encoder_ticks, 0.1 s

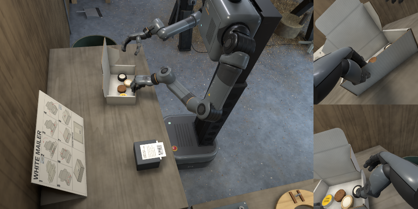R joints -22 38 -23 123 3 -29 89, 483 -188 170, 36 68 -64, 89 -47 1, 65, tips 17 6 123, 27 87 124, 6 87 124, -16 88 121. L joints 18 35 -77 100 -37 -59 95, 458 10 59, 34 -6 -94, -92 15 -35, 0, tips 17 -40 122, 24 -54 124, 6 -53 124, -13 -53 120. Torso joints 788. Base. Camera 560 927 1105, -16 -59 -79, -99 13 10
1803,2481,1792,3451,2077,1712,3057,65,17,6,123,27,87,124,6,87,124,-16,88,121,2254,2449,1170,3185,1625,1377,3130,0,17,-40,122,24,-54,124,6,-53,124,-13,-53,120,788,0,0,2048

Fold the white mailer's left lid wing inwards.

1840,2516,1769,3462,2051,1642,3024,53,17,14,123,26,79,124,6,79,124,-16,81,121,2254,2447,1169,3181,1623,1378,3133,1,18,-51,118,24,-47,121,6,-48,122,-13,-51,119,788,0,0,2048
